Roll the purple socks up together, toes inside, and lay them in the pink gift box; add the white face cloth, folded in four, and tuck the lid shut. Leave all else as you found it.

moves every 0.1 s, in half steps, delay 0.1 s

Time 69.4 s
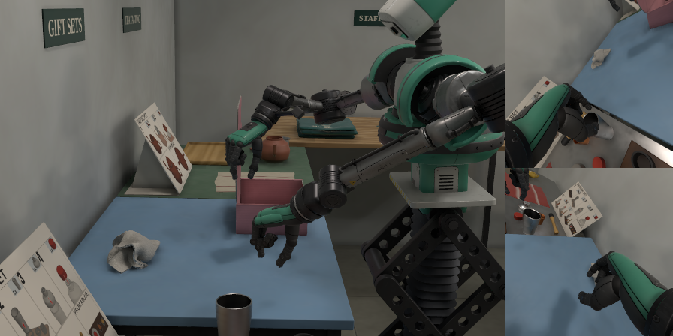C514 R495604661490599492423487437021t515522624i515572625m506544574r490540566l479539560e558576754 L510623567484598512579520442018t515476624i515430626m506456574r490460566l478461560e601536519

hold
L498500502r499500500
L494502511504500497500
L490506522509500494500e489532496
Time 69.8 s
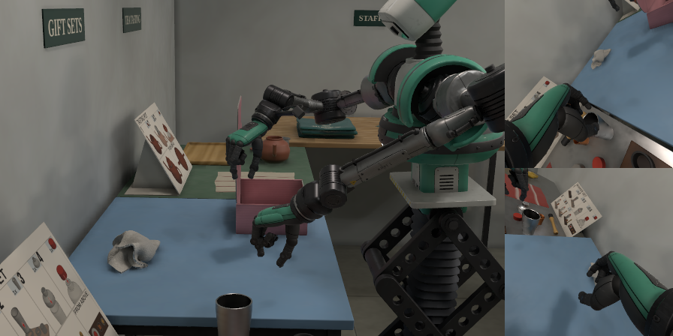C514 R495604661490599491423487438021t515522624i515572625m506544574r490540566l479539560e558576754 L510623568484598512579520442019t515477624i515430625m506456575r490460566l479461560e601536519

L483508533513498492500e485548495
L475510545514498487500e477560494
L469510556513498483500e461562499
L459512566513496482500
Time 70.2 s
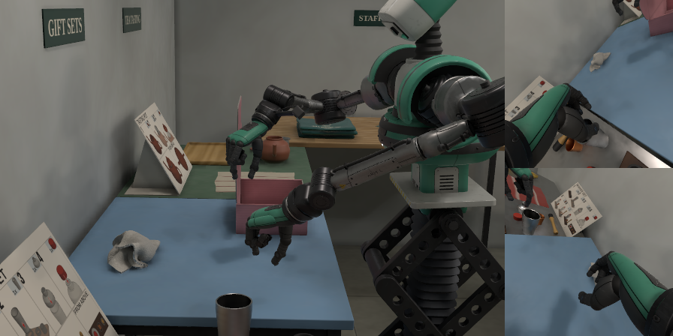C514 R495604661490599491423487438021t515522624i515572625m506544574r490540566l479539560e558576754 L507624574489597520581520444019t515477624i515430625m506456575r490460566l479461560e598544518

L452510573509494482500e433572512
L441506579503492483500e420566520
L429494583496490487500e407550528
L421486583490484490500e397536538
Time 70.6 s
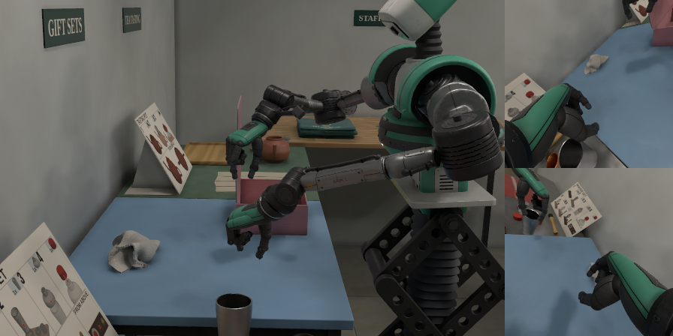C514 R495604661490599492423487438021t515522624i515572625m506544574r490540566l479539560e558576754 L498626588501597526584513448019t515477624i515430625m506456575r490460566l479461560e585558520

L414474580485478495500e394520547
L407460575484474503500e396504555
L407446571484472511500e402490557
L410436564485470519500e413478558
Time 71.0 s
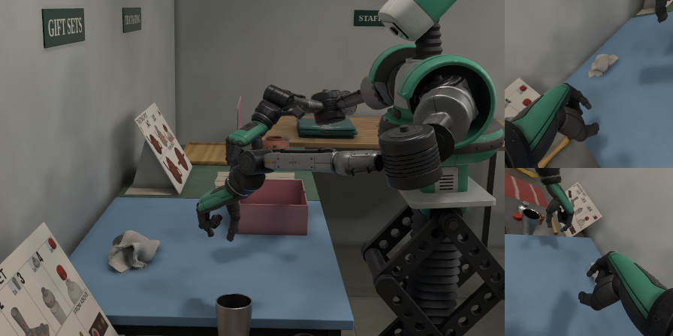C514 R495604661490599492423487438021t515522624i515572625m506544574r490540566l479539560e558576754 L481622604503598518591505459019t515477624i515430625m506456575r490460566l479461560e564563528

L418430557486470523500e426474555
L429428549490472526500e440468551
L444434540494478523500e453468545
L458448530496484521500e465472534
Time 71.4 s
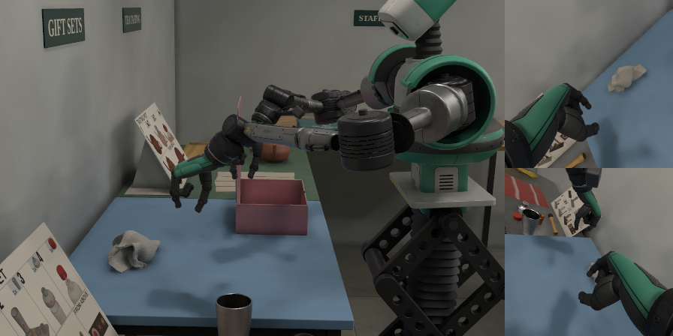C514 R495604661490599492423487438021t515522624i515572625m506544574r490540566l479539560e558576754 L463609615487599507596515477019t515477624i515430625m506456575r490460566l479461560e548558539

L475464519498490514500
L489484508499494506500
hold
hold
